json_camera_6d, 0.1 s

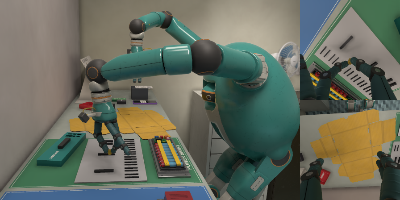R -65 -107 1293, -3 98 22, 10 22 -97, 126, tips 0 -75 146, 12 74 147, -12 74 147. L -128 148 820, 9 98 18, -74 -5 67, 50, tips 0 10 145, 12 -105 127, -12 -10 147. Base. Camera 386, 3 -98 -22
{"right": {"position": [-0.065, -0.107, 1.293], "rotation": [0.994, 0.003, 0.107, 0.104, 0.217, -0.971], "gripper": 0.126, "thumb": [0.000, -0.075, 0.146], "index": [0.012, 0.074, 0.147], "middle": [-0.012, 0.074, 0.147]}, "left": {"position": [-0.128, 0.148, 0.820], "rotation": [-0.670, 0.193, -0.717, -0.737, -0.054, 0.674], "gripper": 0.050, "thumb": [0.000, 0.010, 0.145], "index": [0.012, -0.105, 0.127], "middle": [-0.012, -0.010, 0.147]}, "base": [0.000, 0.000, 0.000]}

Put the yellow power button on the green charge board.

{"right": {"position": [-0.065, -0.108, 1.293], "rotation": [0.994, 0.004, 0.108, 0.104, 0.218, -0.970], "gripper": 0.126, "thumb": [0.000, -0.075, 0.146], "index": [0.012, 0.074, 0.147], "middle": [-0.012, 0.074, 0.147]}, "left": {"position": [-0.088, 0.140, 0.859], "rotation": [-0.325, 0.272, -0.906, -0.936, 0.046, 0.349], "gripper": 0.035, "thumb": [0.000, 0.002, 0.141], "index": [0.012, -0.106, 0.126], "middle": [-0.012, -0.001, 0.144]}, "base": [0.000, 0.000, 0.000]}
